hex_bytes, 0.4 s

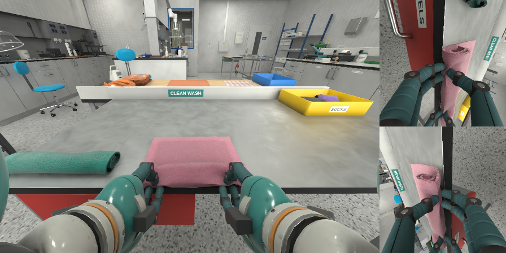R 80 247 172, -10 63 77, 0 77 -63, 2, tips 0 -15 144, 12 4 145, -12 4 145. L -74 249 172, 10 65 76, -1 -76 65, 3, tips 0 16 144, 12 -5 146, -12 -4 145. Base. Head 0 30. Camera 1063, 0 50 87, 100 0 0

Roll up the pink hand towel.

7FB7C57FE800800800FFF8008008008008008008008008007FD8387F3800800800FFF800800800800800800800800800800800800800800
